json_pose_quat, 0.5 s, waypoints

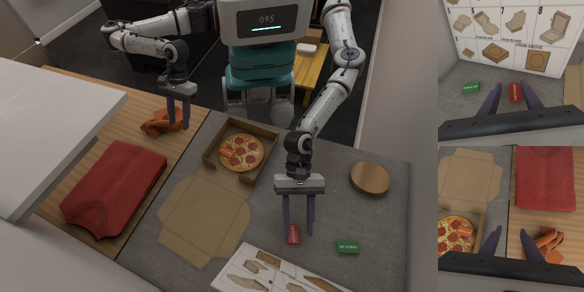R 383 -343 131, 28 -18 -94, -52 -86 1, 52. L 768 22 49, 71 -4 -71, -5 -100 0, 52. Base. Camera 961 -132 770, -58 -8 -81, 2 99 -11
{"right": {"position": [0.383, -0.343, 0.131], "rotation": [0.051, 0.949, -0.264, 0.164], "gripper": 0.052}, "left": {"position": [0.768, 0.022, 0.049], "rotation": [0.011, 0.924, -0.024, 0.382], "gripper": 0.052}, "base": [0.000, 0.000, 0.000]}

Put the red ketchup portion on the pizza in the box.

{"left": {"position": [0.761, 0.015, 0.017], "rotation": [0.023, 0.922, -0.052, 0.382]}}
